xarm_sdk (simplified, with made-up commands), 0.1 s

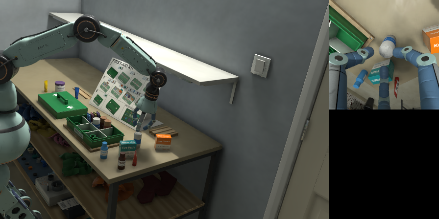R 477 -293 106, -14 16 -98, 16 -97 -18, 38, tips 0 -29 147, 22 13 147, -23 13 147. Base. Camera -406 -1406 779, 63 68 -38, 77 -63 14
arm.set_servo_cartesian([477.3, -292.7, 105.7, -169.5, 6.2, 10.3])
arm.set_gripper_position(225)
arm.move_thumb(0.0, -28.6, 146.7)
arm.move_index(22.4, 12.9, 146.8)
arm.move_middle(-22.5, 12.9, 147.2)
base.move(0.0, 0.0, 0.0)

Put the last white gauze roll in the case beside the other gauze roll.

arm.set_servo_cartesian([477.5, -293.1, 104.4, -169.6, 6.1, 10.3])
arm.set_gripper_position(226)
arm.move_thumb(0.0, -28.8, 146.4)
arm.move_index(21.7, 12.4, 146.9)
arm.move_middle(-22.7, 13.0, 147.3)
base.move(0.0, 0.1, 0.0)
